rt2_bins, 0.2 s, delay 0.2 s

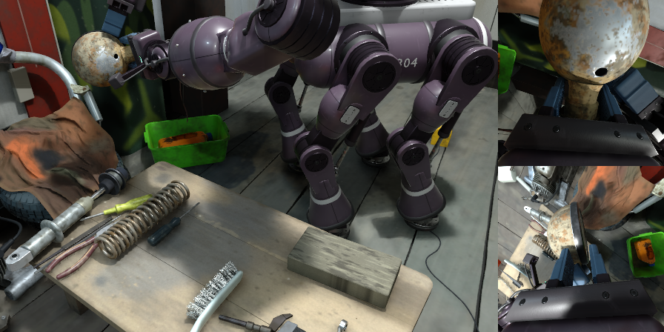R 662 24 385, 46 9 -88, 6 -100 -8, 28. L 622 37 331, 52 -84 -14, 19 -4 98, 49. Camera 518 1056 662, -13 -82 -55, -99 16 0

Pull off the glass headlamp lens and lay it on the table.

0 128 129 127 128 128 128 179 128 128 128 128 128 128 148
